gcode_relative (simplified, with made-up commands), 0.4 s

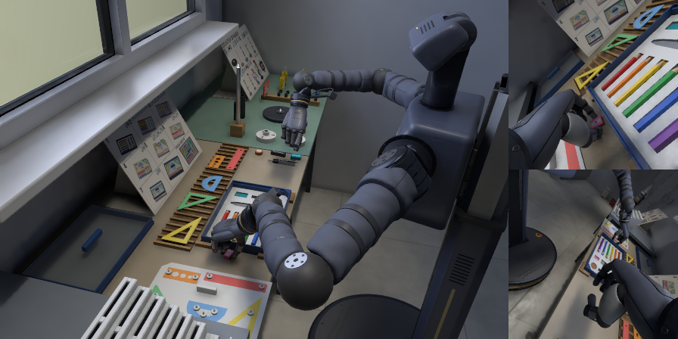R 450 -149 122, 1 0 -100, -25 97 0, 9, tips 18 30 106, 18 64 108, 7 44 74, -10 40 66, -21 39 60. L 439 304 17, 3 0 -100, -100 -10 -3, 8, tips 15 -30 124, 16 -63 126, 6 -43 74, -10 -40 66, -21 -39 59. Base. Camera -28 1054 816, 40 -75 -52, -87 -49 3

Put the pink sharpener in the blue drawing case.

T1 G91 G1 X0.0 Y0.0 Z0.0 A0.0 B0.0 C0.0 S9.0
T2 G91 G1 X0.0 Y0.0 Z0.0 A0.0 B0.0 C0.0 S0.0
T2 M100 (thumb) 0.0 -6.7 -1.7
T2 M100 (index) 0.9 8.2 -2.5
T2 M100 (middle) 0.4 0.2 -2.5
T2 M100 (ring) 0.0 0.0 -2.9
T2 M100 (little) 0.2 0.4 -2.0
